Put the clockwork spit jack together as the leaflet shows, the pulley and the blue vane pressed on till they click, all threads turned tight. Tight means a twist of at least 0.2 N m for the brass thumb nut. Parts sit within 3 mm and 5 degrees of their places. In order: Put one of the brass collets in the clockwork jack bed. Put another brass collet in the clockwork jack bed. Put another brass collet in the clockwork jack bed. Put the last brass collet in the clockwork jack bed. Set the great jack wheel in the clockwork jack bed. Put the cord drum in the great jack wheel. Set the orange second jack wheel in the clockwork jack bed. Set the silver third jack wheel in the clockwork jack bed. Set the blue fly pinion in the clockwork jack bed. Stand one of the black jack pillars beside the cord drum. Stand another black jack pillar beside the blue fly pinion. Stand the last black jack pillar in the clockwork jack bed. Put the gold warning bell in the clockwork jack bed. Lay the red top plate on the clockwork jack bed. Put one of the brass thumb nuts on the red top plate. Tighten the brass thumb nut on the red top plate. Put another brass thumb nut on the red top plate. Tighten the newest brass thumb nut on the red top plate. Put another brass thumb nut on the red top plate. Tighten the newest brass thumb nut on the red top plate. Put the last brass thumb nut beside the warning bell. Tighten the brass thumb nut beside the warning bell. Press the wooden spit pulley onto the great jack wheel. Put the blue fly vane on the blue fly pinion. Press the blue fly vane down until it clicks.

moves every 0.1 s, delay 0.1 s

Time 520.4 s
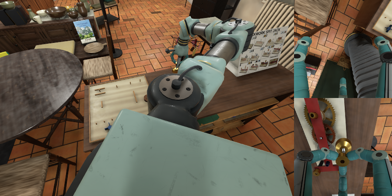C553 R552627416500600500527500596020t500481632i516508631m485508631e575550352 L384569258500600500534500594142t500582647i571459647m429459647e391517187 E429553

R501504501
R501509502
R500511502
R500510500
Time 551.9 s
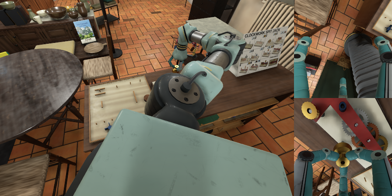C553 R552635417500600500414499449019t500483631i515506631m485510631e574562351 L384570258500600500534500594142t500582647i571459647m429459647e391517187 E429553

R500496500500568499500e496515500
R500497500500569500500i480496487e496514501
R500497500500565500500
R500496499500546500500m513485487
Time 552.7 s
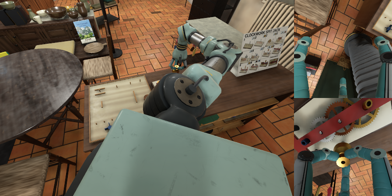C553 R552635416500600499422500563019t500483631i518502631m489514631e574568350 L384569258500600500534500594142t500582647i571459647m429459647e391517187 E429553

Ri477503487m510480487
hold
R500497500500503500500i476504487m510479486
R501497500500516500500e496506502
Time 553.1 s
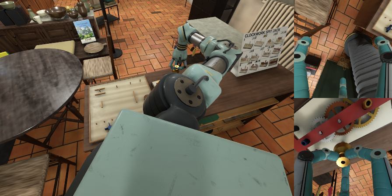C553 R552635417500600500423500564019t500483631i517503631m488514631e574568350 L384569258500600500534500594142t500582647i571459647m429459647e391517187 E429553

R501496500500528500500
R501497500500526500500
Rm508479487
hold
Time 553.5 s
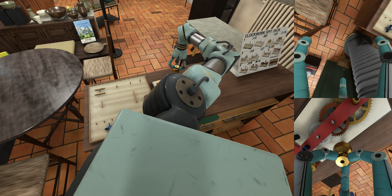C553 R552634417500600500439500579019t500481632i513510631m489513631e573570350 L384569258500600500534500594142t500582647i571459647m429459647e391517187 E429553

Ri481495487m507479487
Rt500514491i482495488m507478487
Rt500511494i487495492m508484490
Rt500504498i495499498m503495498
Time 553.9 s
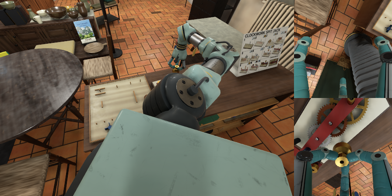C553 R551634417500600499442501582019t500480632i512510631m488512631e573570350 L385570258500600500534500594142t500582647i571459647m429459647e391517187 E429553

R503497499t500499500i501501500m500501500
R503497499501501500500t500498500i502502500m499501500
Rt500497499i502502499m497500499
Rt500496499i502502499m496500499
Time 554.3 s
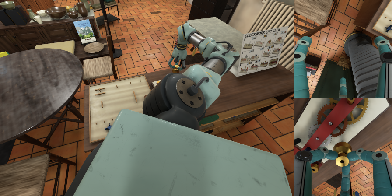C553 R552634417500600500443500582023t500478632i515510632m488515632e573570350 L385569258500600500534500594142t500582647i571459647m429459647e391517187 E429553

Rt500490501i511507500m486504500
Rt500488507i522512511m478508511
Rt500485511i519510512m481506512
Rt500490509i510504508m489503509
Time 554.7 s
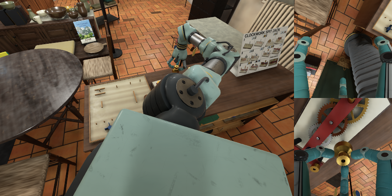C553 R552634417500600500443500582045t500469634i526517635m476518634e573570350 L384569258500600500534500594142t500582647i571459647m429459647e391517187 E429553

hold
Rt500498502
Rt500499500i499499500
Rt500500499
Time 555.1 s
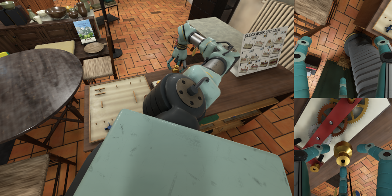C553 R552634417500600500443500582067t500459644i536521643m465521643e574570350 L384569258500600500534500594142t500582647i571459647m429459647e391517187 E429553

hold
hold
R500496498
R500485498
R500472498500499500500
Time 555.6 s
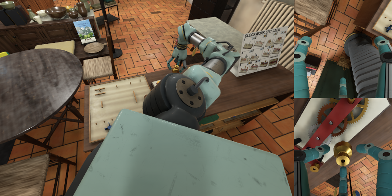C553 R552634417500600500443500582066t500459643i536521643m465521643e574570350 L384569258500600500534500594142t500582647i571459647m429459647e391517187 E429553

R497463496500491500500
R493462491500482500500
R485472484500474500500e506487497
R477484476500470500500
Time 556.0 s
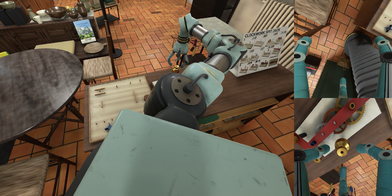C553 R550622415500600500433500574066t500459643i536521643m465521643e575564349 L384569258500600500534500594142t500582647i571459647m429459647e391517187 E429553

R469498468500466500500
R463507462500461500500
R458513457499457500500
R454515454499454500500e500504499
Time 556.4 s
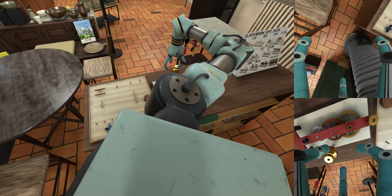C553 R539622405500600501408500540066t500459643i536521643m465521643e579563347 L384570258500600500534500594142t500582647i571459647m429459647e391517187 E429553

R453516453499453500500
R453516453500452501500
R453516453499452501500
R454516453499452501500e486499514
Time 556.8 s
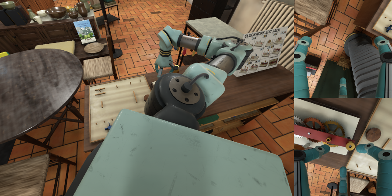C553 R522628389501600501401501484066t500459643i536521643m465521643e579563347 L384570258500600500534500594142t500582647i571459647m429459647e391518188 E429553

R457516456499455501500e482500517
R461517461500458501500
R469524468500462500500
R477531475500464500500
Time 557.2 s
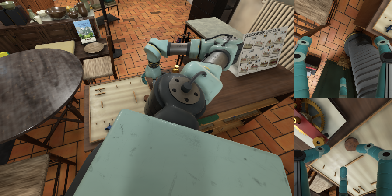C553 R507635375500600500424500435066t500459643i536521643m465521643e574562352 L384569258500600500534500594142t500582647i571459647m429459647e391517188 E429553

R486535485500468500500
R494534492500473501500e482494514
R499523497500483501500
hold
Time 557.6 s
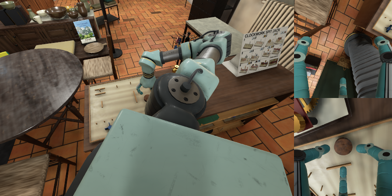C553 R502647370500600500453501412066t500459643i536521643m465521643e567561358 L385569258500600500534500594142t500582647i571459647m429459647e391517188 E429553

hold
hold
hold
hold
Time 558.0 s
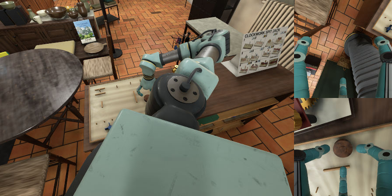C553 R502649370500600500456500410066t500459643i536521643m465521643e566560359 L385570258500600500534500594142t500582647i571459647m429459647e391517188 E429553

Rt500494503i505503502m495502502
Rt500481506i516509505m483509505
Rt500469505i527516505m472516505
Rt500467500i528516501m471516501
Rt500478498i520512498m480511498
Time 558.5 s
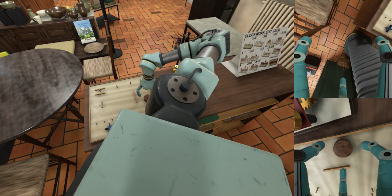C553 R502649370500600500456500410102t500440649i551529648m449530649e566560358 L385570258500600500534500594142t500582647i571459647m429459647e391517188 E429553

Rt500488498
hold
hold
Rt500501500i501500500m499501500
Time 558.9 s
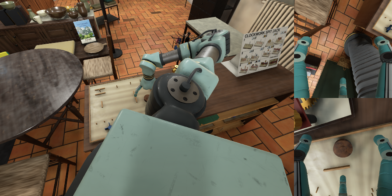C553 R502649370500600500456500410142t500417647i570541647m430540647e566560358 L385570258500600500534500594142t500582647i571459647m429459647e391517188 E429553

R500499499t500513500i492495500m507496500
R500500499i489494500m511494500e495496504
R500501499t500511500i490494500e494494505
R500502499t500507499i491494499m509495499e492493506
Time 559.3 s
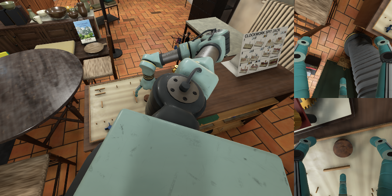C553 R502649370500600500456500410126t500429647i562536647m438536647e565560359 L385569258500600500534500594142t500582647i571459647m429459647e391517188 E429553

R500502499500500500500t500506500i490494500m510495500e493495505
R500502499t500505500i490494500m510494500e494494505
Rt500506500i489494500m510494500e495495504
R501501499t500507500i489494500m510494500
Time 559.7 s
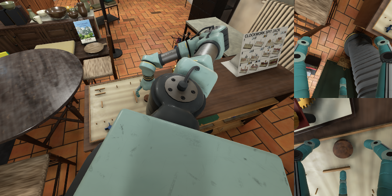C553 R502650370500600500456500410104t500436647i550529647m449530647e564558360 L385570258500600500534500594142t500582647i571459647m429459647e391517188 E429553

R500502499t500508500i489494500m510494500e493495505
Rt500508500i490494500m510494500e493494505
R500502499t500508500i496498500m504498500
R500502499t500509500i496498500m504498500e492496505
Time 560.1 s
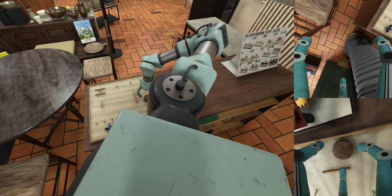C553 R502651370500600500456500410079t500446647i538522647m461523647e562556361 L385569258500600500534500594142t500582647i571459647m429459647e391517188 E429553

R500503499t500509500m503498500e493495505
R500505499t500503499i495497499m505497499e491495506
R500508499t500514497i480488494m521488494e488496507
R500514499t500502500i499499500m502499500e485496509
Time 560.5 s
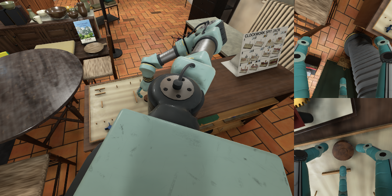C553 R502653370500600500456500410067t500455646i534520646m465520646e560554363 L385569258500600500534500594142t500582647i571459647m429459647e391517188 E429553

R501515498t500514498i489494497m512493497e484497509
Rt500498502i511506503m490506503
Rt500498501i513509505
Rt500494501i517512507m490506502
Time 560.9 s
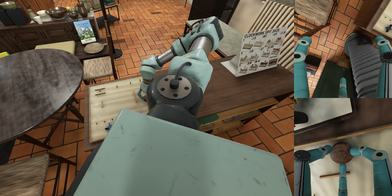C553 R502656371500600500456500410050t500463646i524512641m470517646e557553366 L385569258500600500534500594142t500582647i571459647m429459647e391517189 E429553

Ri518513507m496503500
Rt500499500i520515508m499501500
R502504499t500498500i523517508m499501500
R501499500i514510504
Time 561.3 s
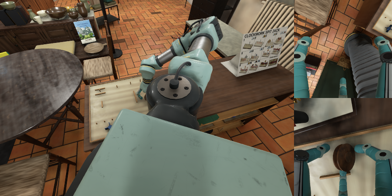C553 R502657370501600499456499410069t500458647i539523647m464521647e556553366 L385570258500600500534500594142t500582647i571459647m429459647e391517188 E429553

R501488499i499499500
R501484498i493495498m499500500
R501485498i492494498
hold
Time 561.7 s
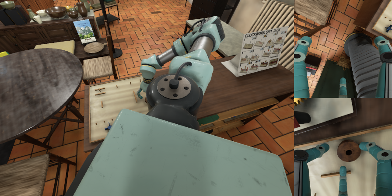C553 R502654370500600500456500410073t500457647i541524648m463521647e558552364 L385569258500600500534500594142t500582647i571459647m429459647e391517187 E429553

hold
R500498500
hold
Ri499500500
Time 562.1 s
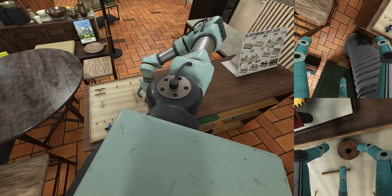C553 R502653370500600500456500410070t500457647i538522647m463521647e559552364 L385569258500600500534500594142t500582647i571459647m429459647e391517188 E429553

R501494498t500502500i497499500m503499500
R501487498500499500500t500508499i490494498m510494498
R501481497t500503499i496497499m504498499
R503479494500499500500t500499500i501500500m498501500
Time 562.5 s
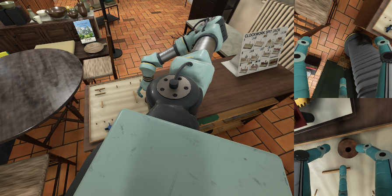C553 R502650370500600500456500410059t500461646i533519646m468518646e560552363 L385569258500600500534500594142t500582647i571459647m429459647e391517187 E429553

R504481491500499500500t500497501m495503501
R505486490500499500500
R504491492500499500500
R502495495
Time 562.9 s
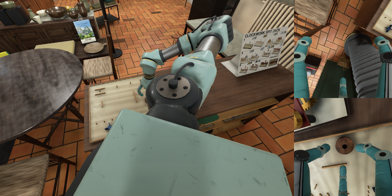C553 R503645368500600500457500410065t500459647i535520646m465520647e563550361 L385569258500600500534500594142t500582647i571459647m429459647e391517188 E429553

hold
hold
hold
R501499498500499500500
R502499498
